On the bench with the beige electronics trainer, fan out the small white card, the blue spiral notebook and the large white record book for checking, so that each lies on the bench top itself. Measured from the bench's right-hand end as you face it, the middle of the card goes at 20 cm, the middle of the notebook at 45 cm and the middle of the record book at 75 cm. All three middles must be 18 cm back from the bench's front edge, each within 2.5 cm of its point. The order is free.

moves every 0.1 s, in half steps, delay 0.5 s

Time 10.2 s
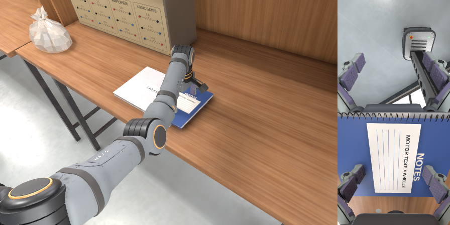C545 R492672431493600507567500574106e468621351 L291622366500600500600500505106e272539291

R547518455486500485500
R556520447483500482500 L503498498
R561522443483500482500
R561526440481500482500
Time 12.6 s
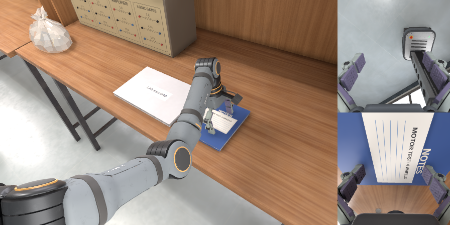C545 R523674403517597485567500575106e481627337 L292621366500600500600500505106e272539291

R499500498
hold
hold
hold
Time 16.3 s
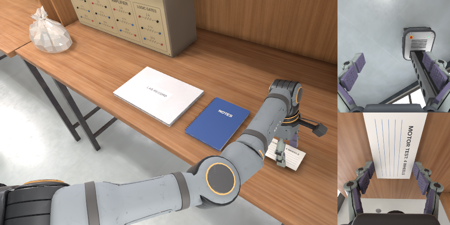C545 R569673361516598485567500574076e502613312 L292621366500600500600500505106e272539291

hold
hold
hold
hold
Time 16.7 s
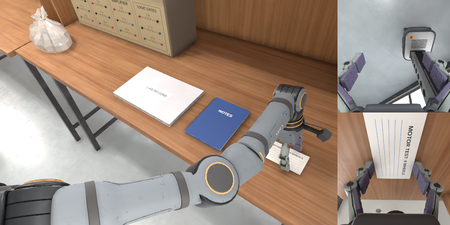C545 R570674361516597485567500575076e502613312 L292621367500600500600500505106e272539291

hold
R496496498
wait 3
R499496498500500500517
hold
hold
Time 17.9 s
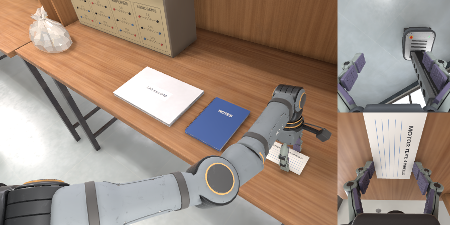C545 R570674361517597485567500575076e502613312 L292621366500600500600500505106e272539291

R494458502
R487428506500500500509
R482404512
R477392515
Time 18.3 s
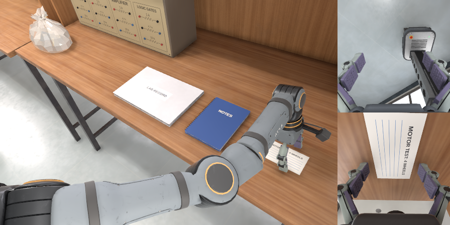C545 R569675361517597485567500575093e502614312 L292621366500600500600500505106e272539291

R475392516
R477414513
R486448507
hold
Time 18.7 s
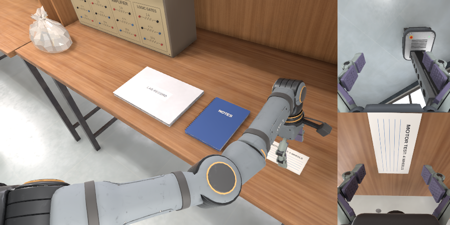C545 R569668362517597485567500575106e503612311 L292621366500600500600500505106e272539291

R496494498
hold
hold
hold
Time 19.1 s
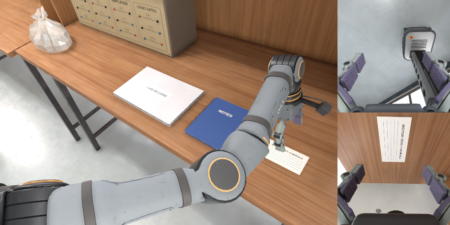C545 R565652365517597485567500575106e505606310 L292621366500600500600500505106e272539291

hold
hold
hold
hold
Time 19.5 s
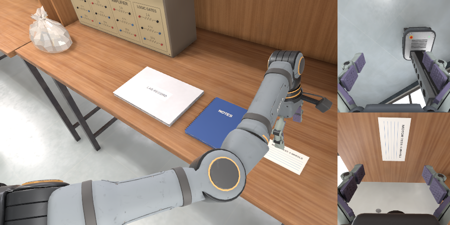C545 R565651365516597485567500575106e505606311 L292621366500600500600500505106e272539291

hold
hold
hold
hold
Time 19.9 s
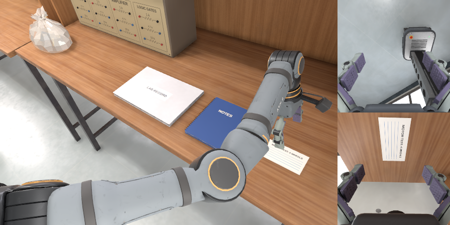C545 R565651365516597485567500575106e505606311 L292621366500600500600500505106e272539291

hold
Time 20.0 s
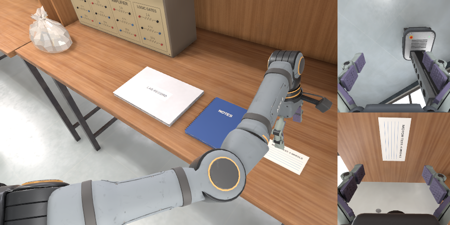C545 R565651365516597485567500575106e505606311 L292621366500600500600500505106e272539291

hold
R498496497
done
